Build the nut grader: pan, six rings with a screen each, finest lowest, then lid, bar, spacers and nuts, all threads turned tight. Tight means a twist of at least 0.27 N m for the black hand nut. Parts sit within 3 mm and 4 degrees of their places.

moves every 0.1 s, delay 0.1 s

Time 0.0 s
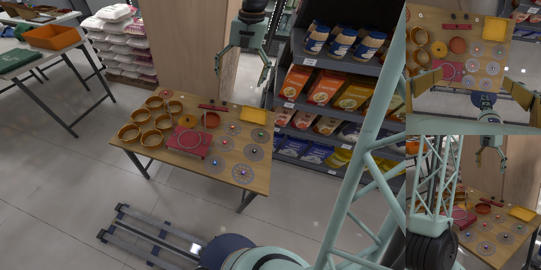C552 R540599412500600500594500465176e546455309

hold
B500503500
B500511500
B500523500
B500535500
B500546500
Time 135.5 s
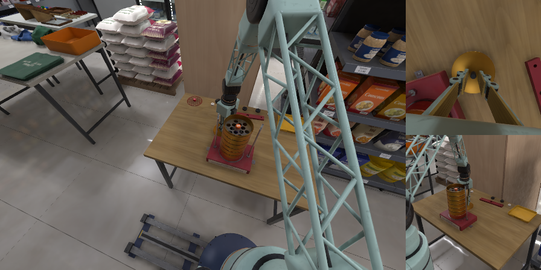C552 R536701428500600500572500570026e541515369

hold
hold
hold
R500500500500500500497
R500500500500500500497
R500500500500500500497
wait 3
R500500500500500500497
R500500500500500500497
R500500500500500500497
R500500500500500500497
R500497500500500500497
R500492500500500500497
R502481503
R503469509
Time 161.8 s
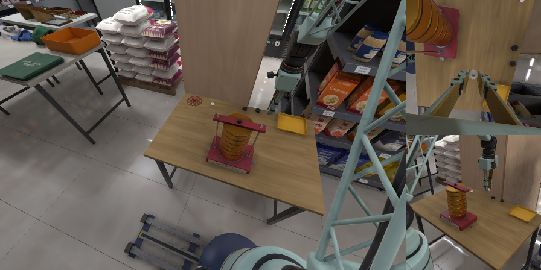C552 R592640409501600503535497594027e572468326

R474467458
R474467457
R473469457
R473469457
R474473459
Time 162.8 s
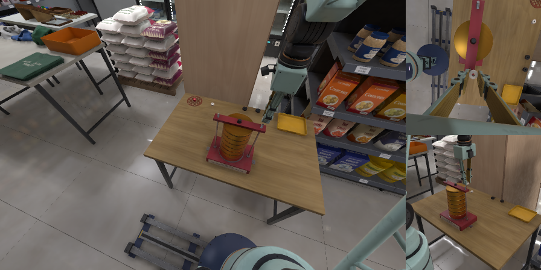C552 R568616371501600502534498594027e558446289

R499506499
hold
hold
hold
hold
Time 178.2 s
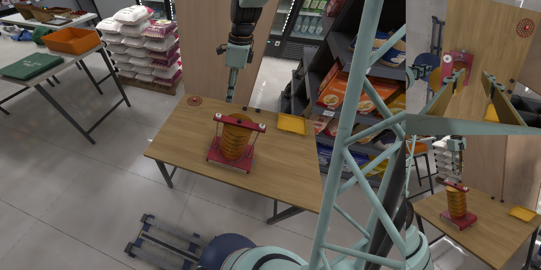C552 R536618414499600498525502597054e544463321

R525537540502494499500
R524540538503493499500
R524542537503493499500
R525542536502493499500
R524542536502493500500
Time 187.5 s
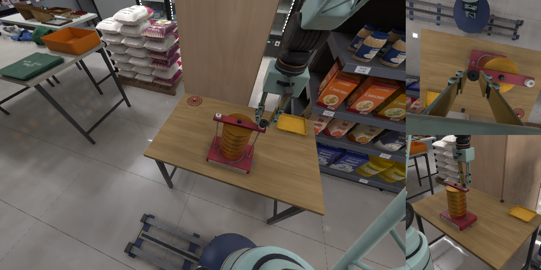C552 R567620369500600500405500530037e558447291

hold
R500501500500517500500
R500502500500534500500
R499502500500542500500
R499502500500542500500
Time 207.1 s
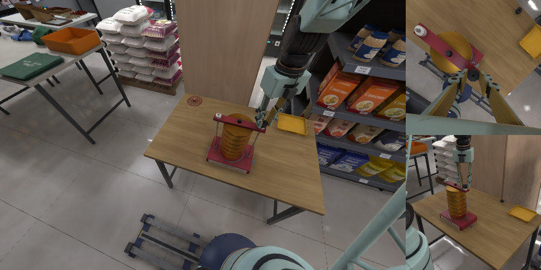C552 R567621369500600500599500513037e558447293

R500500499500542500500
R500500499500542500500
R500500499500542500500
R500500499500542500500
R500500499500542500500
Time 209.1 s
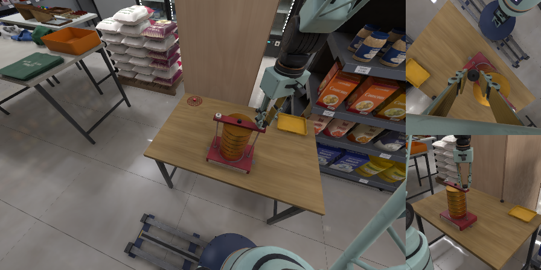C552 R567622369500600500402500483037e558447293

hold
R500500500500500500500
hold
hold
R500500500500483500500
R500500500500466500500
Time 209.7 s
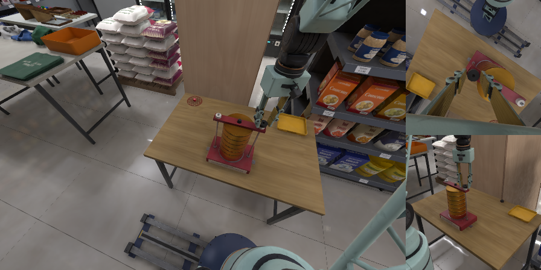C552 R567622369500600500400500492045e558447293

R500500500500457500500
R500500500500456500500
R500500500500456500500
R500500500500457500500
R500500500500457500500
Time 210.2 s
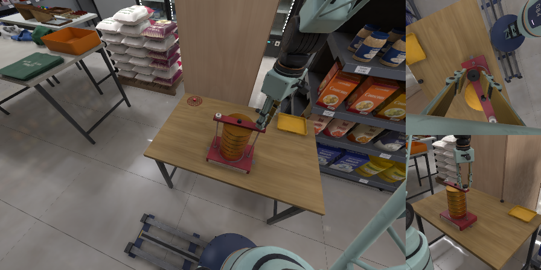C552 R567622369500600500435500424045e558447293

R500500500500457500500
R500500500500456500500
R500500499500457500500
R500500499500457500500
R500500500500457500500
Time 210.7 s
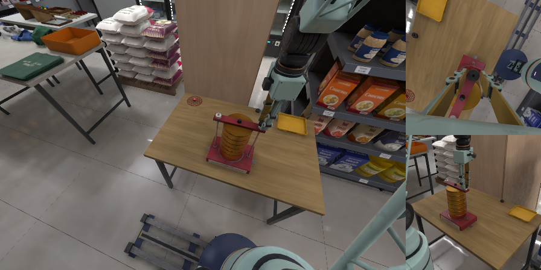C552 R567622369500600500507500400045e558447293

R500500500500456500500
R500500500499457500500
R500500500500457500500
R500500500500457500500
R500500499500457500500
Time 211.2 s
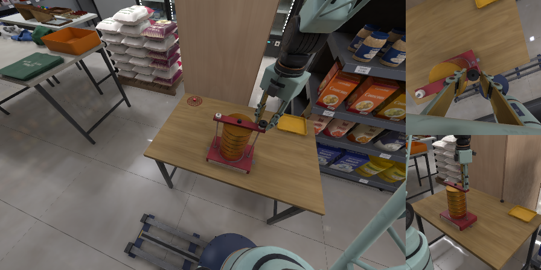C552 R567622369500600500570500428045e558447293

R500499500500457500500
R500500501500457500500
R501500500500456500500
R501500500500456500500
R500500500500457500500
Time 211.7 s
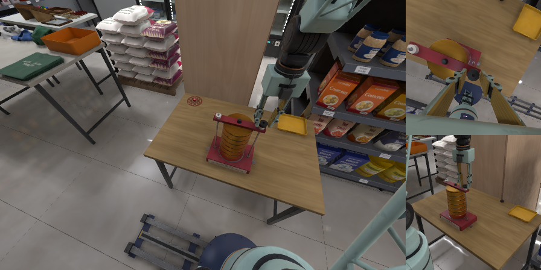C552 R567622369500600500600500506045e558447293

R500500500500457500500
R500500500500457500500
R500500500500457500500
R500500500500457500500
R500500501500456500500
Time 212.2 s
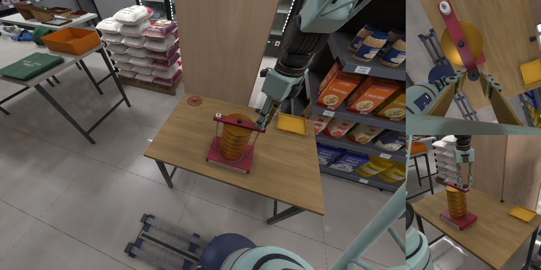C552 R567621369500600500572500569045e558447293

R500500501500456500500
R500500500500465500500
R500500500500481500500
hold
hold
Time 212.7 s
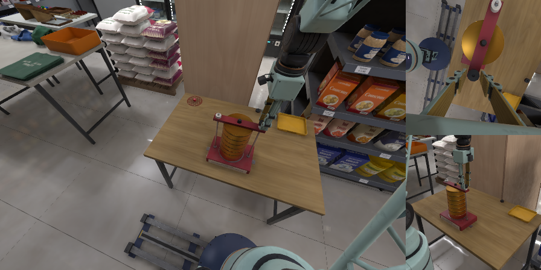C552 R567621369500600500516500599045e558447293

R500500500500501500490
hold
hold
hold
hold
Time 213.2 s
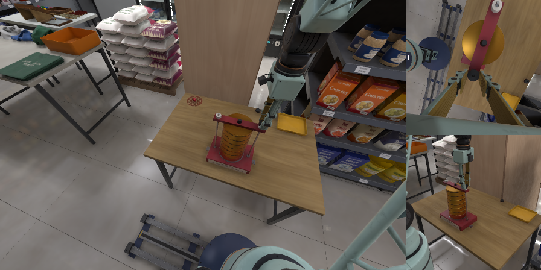C552 R567621369500600500517500599037e558447293

hold
R500500499500508500500
R500500499500524500500
R500500499500538500500
R500500499500543500500
R500500499500544500500
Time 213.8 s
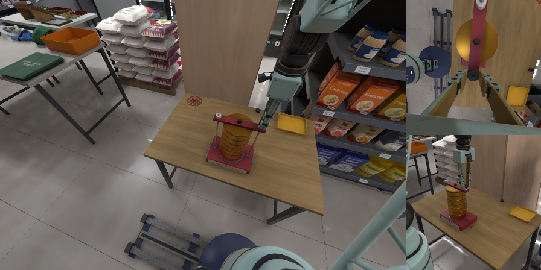C552 R567621369500600500545500590037e558447293

R500500499500544500500
R500500499500544500500
R500500499500544500500
R500500499500544500500
R500500499500544500500
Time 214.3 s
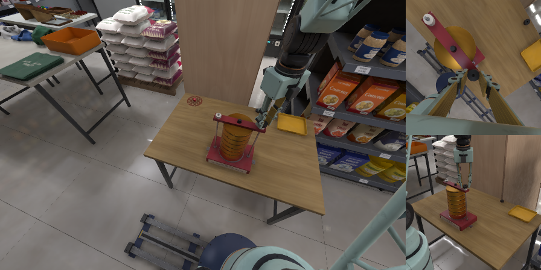C552 R567621369500600500595500532037e558447293

R500500499500544500500
R500500499500544500500
R500500499500544500500
R500500499500544500500
R500500499500544500500
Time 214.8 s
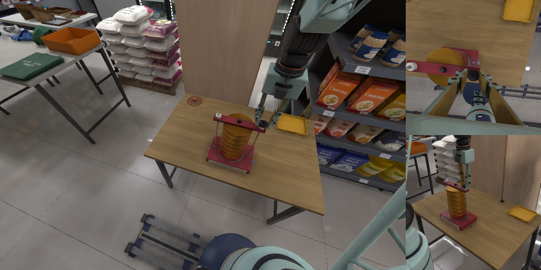C552 R567622369500600500586500449037e558447293

R500500499500544500500
R500500499500544500500
R500500499500544500500
R500500499500543500500
R500500499500543500500
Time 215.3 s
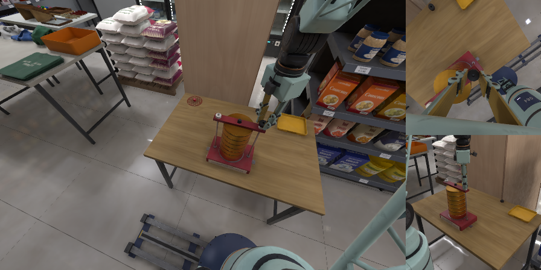C552 R567622369500600500525500403037e558447293

R500500499500544500500
R500500499500544500500
R500500499500544500500
R500500499500544500500
R500500499500544500500
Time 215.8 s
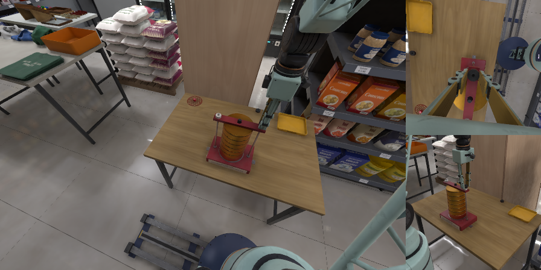C552 R567622369500600500457500410037e558447293

R500500499500544500500
R500500499500544500500
R500500499500544500500
R500500499500542500508
R500500499500530500500
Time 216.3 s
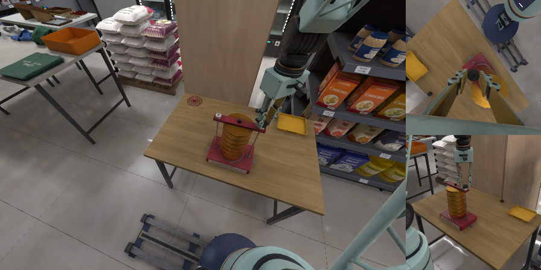C552 R567622369500600500404500473037e558447293

hold
R500500500
R500500501500500500500
hold
R500500500
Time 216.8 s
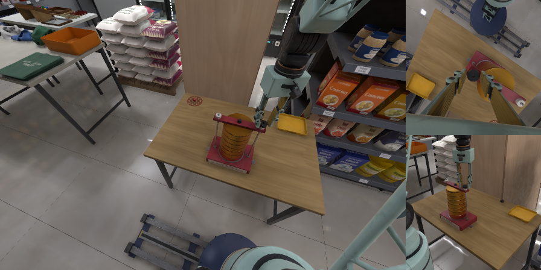C552 R567622369500600500400500492045e558447293

hold
hold
R500495500
R500488501500499500508
R502478506500491500500
R505474515500483500500
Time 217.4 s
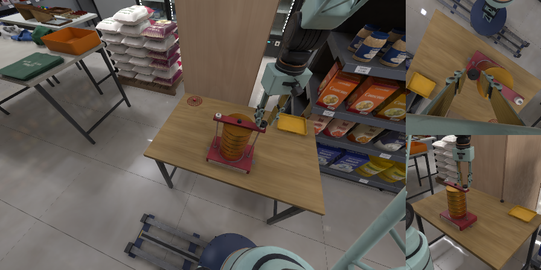C552 R567618369500600500400500491045e558447292

R511480531500479500500
R516491545500478500500
R519507552499476500500
R518519550500475500500
R517529547501473500500
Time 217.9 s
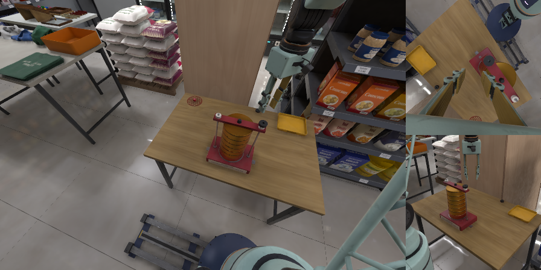C552 R575614391499600499414499449053e562453304

R518535544502471499500
R518538543502469499500
R517538542502467500500
R516538542502465500500
R516539541503463500500
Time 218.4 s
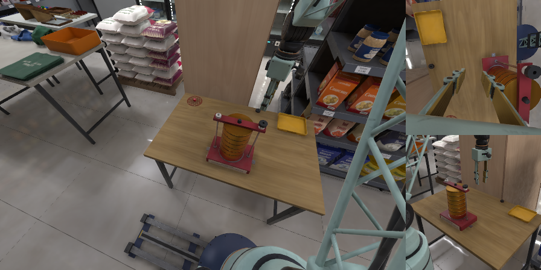C552 R583632412499600497454497411054e569469328

R516539541503462499500
R517539541503462499500
R517539542503462500500
R517539542503462500500
R516538542503462500500
